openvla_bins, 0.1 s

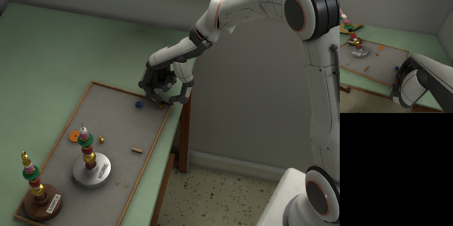R -13 -26 1403, -4 90 43, -94 -18 29, 7, tips 24 46 155, 25 88 157, 9 61 105, -14 57 94, -31 56 85. Base. Camera 1144, 0 -59 -80

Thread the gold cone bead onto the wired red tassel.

127 128 129 128 128 128 13 128 128 128 128 128 128 128 128 128 128 128 128 128 128 128 128 128 128
